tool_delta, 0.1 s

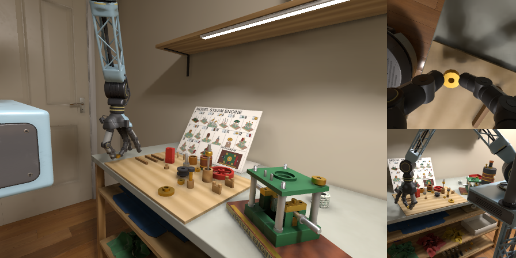R -327 242 810, -1 100 -1, 46 1 89, 19, tips 0 -22 176, 30 103 173, 0 20 178, -30 103 173. Camera 1096, 1 15 99, 100 -5 0

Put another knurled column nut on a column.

R489498495500500494485t500508497i500497502m500486495r500496502
